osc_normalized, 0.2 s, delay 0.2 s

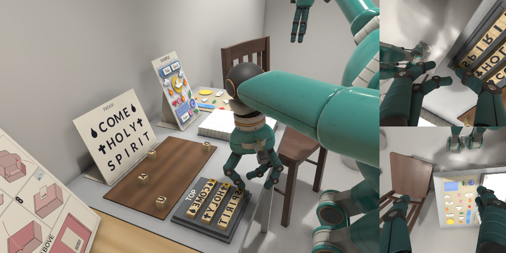R 326 -217 1043, 0 0 -100, 0 100 0, 126, tips 0 -75 146, 12 74 147, -12 74 147. L 302 367 828, -13 -8 -99, 85 50 -15, 22, tips 0 33 144, 12 -22 147, -12 11 130. Base. Camera 195 842 1223, 43 -77 -47, -88 -47 -4

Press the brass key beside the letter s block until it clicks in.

[0.000, 0.000, 0.000, 0.000, 0.000, 0.000, -1.00, 0.000, 0.000, 0.000, 0.000, 0.000, 0.000, 0.000, 0.000, 0.000, 0.000, 0.000, 0.000, 0.000, 0.000, 0.000, 0.46, 0.000, 0.012, 0.003, 0.000, 0.000, 0.000, 0.000, 0.000, 0.000, 0.000, 0.000, 0.000]
